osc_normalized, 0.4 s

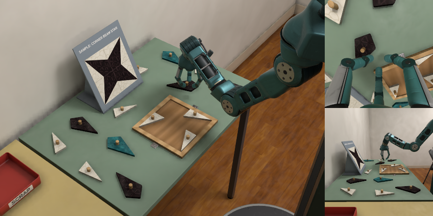R 466 -306 67, -1 1 -100, -23 97 1, 30, tips 0 -23 152, 21 12 153, -20 12 153. Base. Camera 134 1075 1290, 22 -68 -69, -95 -31 0

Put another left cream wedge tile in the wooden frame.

[0.011, -0.449, -0.006, -0.006, -0.001, -0.290, 0.59, 0.000, 0.000, 0.000, 0.000, 0.000, 0.000, 0.000, 0.000, 0.000, 0.000, 0.000, 0.000]
